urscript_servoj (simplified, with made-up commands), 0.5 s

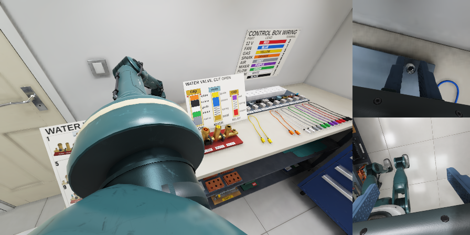R joints -6 124 35 121 -47 92 -135, 308 -280 368, 0 0 -100, 0 -100 0, 110. L joints 23 97 -76 52 -62 39 -138, 174 841 41, 2 36 -93, 100 -1 2, 23. Torso joints 413. Base. Head 71 38. Camera 57 81 533, 26 74 -62, 95 -33 0
right: servoj([-0.0995, 2.1675, 0.6059, 2.1114, -0.8236, 1.6138, -2.3649])
right: rq_move(0)
left: servoj([0.4050, 1.6978, -1.3301, 0.9040, -1.0805, 0.6797, -2.4024])
left: rq_move(201)
set_torso([0.413])
set_base([0.000, 0.000, 0.0000])
set_head([1.2384, 0.6672])

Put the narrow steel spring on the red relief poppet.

left: servoj([0.4045, 1.6974, -1.3301, 0.9042, -1.0809, 0.6787, -2.4015])
left: rq_move(238)
set_base([0.000, 0.000, 0.0001])
